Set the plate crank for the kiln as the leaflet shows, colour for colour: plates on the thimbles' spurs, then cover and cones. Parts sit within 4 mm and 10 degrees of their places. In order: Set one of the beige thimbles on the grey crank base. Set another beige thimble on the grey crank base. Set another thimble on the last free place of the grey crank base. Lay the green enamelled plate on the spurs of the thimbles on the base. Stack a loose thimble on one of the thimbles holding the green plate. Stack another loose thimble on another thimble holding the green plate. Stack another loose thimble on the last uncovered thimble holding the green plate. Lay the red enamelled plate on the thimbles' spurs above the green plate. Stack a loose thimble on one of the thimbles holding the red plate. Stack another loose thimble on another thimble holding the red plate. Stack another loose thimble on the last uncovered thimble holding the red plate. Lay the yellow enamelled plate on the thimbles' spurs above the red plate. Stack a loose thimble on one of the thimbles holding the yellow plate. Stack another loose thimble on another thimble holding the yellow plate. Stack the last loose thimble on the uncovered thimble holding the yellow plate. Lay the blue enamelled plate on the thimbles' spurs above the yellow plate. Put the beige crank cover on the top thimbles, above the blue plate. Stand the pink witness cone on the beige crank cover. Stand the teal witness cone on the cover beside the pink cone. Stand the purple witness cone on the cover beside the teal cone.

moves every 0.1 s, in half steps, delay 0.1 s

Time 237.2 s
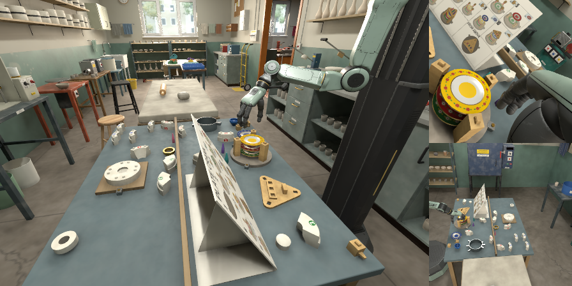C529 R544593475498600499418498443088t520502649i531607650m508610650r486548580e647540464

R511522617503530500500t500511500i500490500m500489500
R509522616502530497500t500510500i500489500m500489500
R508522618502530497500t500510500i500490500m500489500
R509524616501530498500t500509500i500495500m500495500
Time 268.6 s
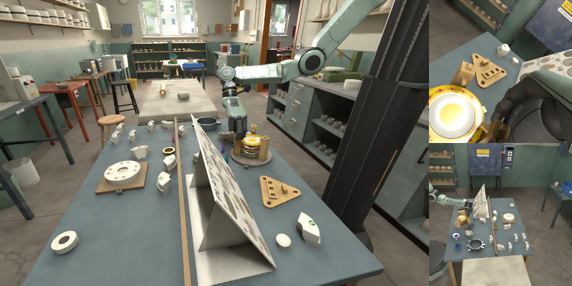C529 R524595442500600497522497402022t519535648i530577650m508577650r486551567e596523466

hold
Rt500499500i500501500m500501500
Rt500495500i500505500m500505500r500500501
R500496500t500490500i500508500m500509500r500498506
R500480500t500489500i500511500m500511500r500499506
R499460502t500489500i500511500m500511500r500499506
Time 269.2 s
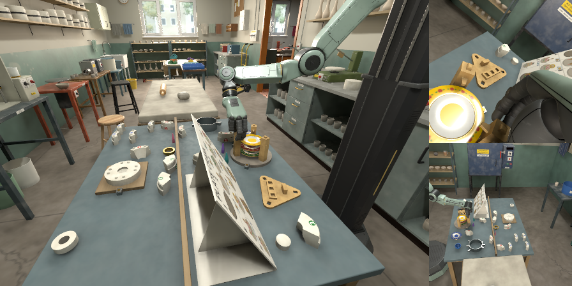C529 R524595442500600497522497402034t520529649i530582650m508583650r487551569e596523466

R502448507500502500500t500490500i500511500m500511500r500499506
R505450516500506500500t500489500i500511500m500511500r500499505
R515466541500516497500t500489500i500511500m500511500r500499504
R521486565500526497500t500488500i500511500m500511500
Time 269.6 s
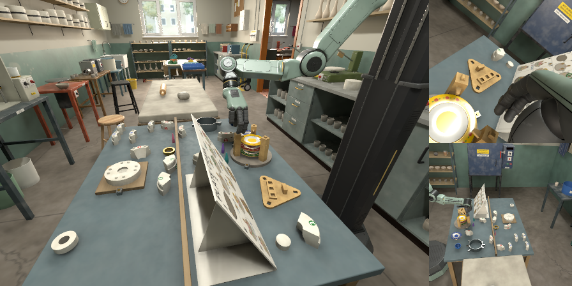C529 R524585444500600498520498402062t519516649i530597650m508597650r487549578e599525467

R528506587500536497500t500488500i500511500m500511500
R534522599501542498500t500489500i500511500m500511500
R535536600503544500500t500489500i500511500m500511500
R534544595503544500500t500489500i500511500m500511500
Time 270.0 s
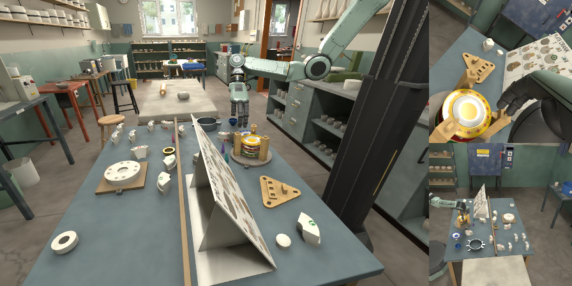C529 R530585462501600497494497400091t519501649i531611650m508611650r487548579e610530473

R534550592503536500500t500490499i500507500m500511500
R534552592502528501500t500493499i500504500
R534552589502522501500i500503499
R531548583503516500500
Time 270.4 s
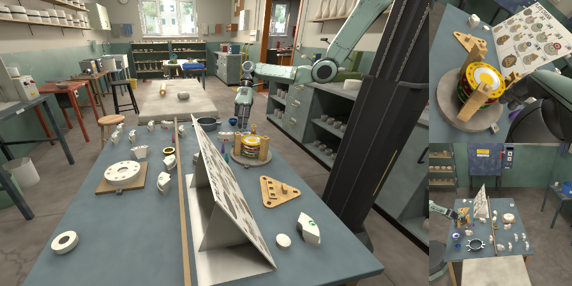C529 R538595483500600497466497406115t519488648i531623650m508625650r487548579e621534478

R523538564503512500500
R516524542503508500500i500501500
R507512520
hold
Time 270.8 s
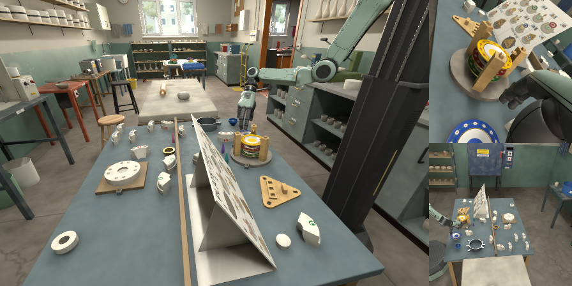C529 R544604498499600498456498410115t519487647i531625649m508625650r487548579e624534481

hold
hold
hold
R501522498
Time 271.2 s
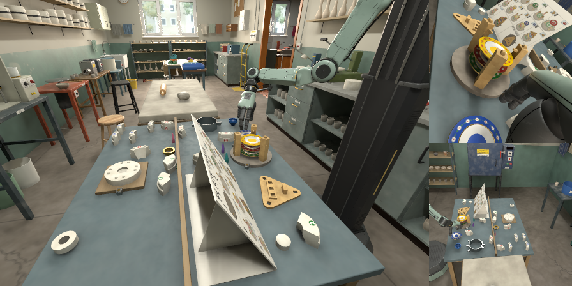C529 R544604498500600499456499410115t519487647i531625649m508625650r487548579e623534482

R503546500499500502500
R500562500
R500566500
R500554500
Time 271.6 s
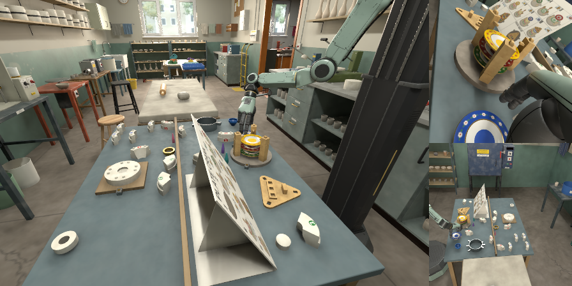C529 R544613498499600498456498410115t519487647i531625649m508625650r487548579e622533483

R500534500
R500514500
hold
hold
